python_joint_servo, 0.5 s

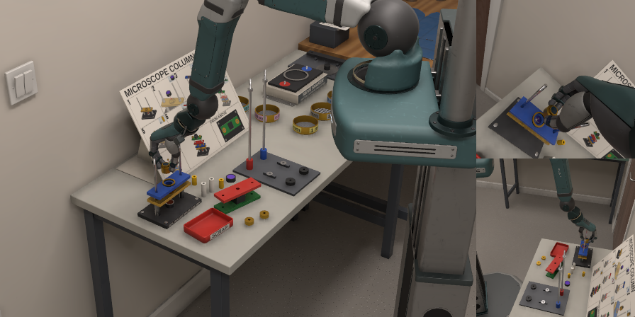R joints 28 77 90 -24 0, 568 -252 138, 0 0 -100, 88 -47 0, 20, tips 15 29 124, 24 64 125, 6 64 125. Torso joints 922. Base. Camera 172 1423 1220, 10 -84 -53, -99 -12 0
arm.servo_j([0.487, 1.348, 1.574, -0.426, 0.000])
arm.gripper.move(0.020)
arm.move_thumb(0.015, 0.029, 0.124)
arm.move_index(0.024, 0.064, 0.125)
arm.move_middle(0.006, 0.064, 0.125)
torso.move(0.922)
base.move(0.000, 0.000, 0.000)

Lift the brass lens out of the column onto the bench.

arm.servo_j([0.555, 1.287, 1.480, -0.270, -0.003])
arm.gripper.move(0.004)
arm.move_thumb(0.016, 0.039, 0.121)
arm.move_index(0.023, 0.057, 0.124)
arm.move_middle(0.006, 0.059, 0.123)
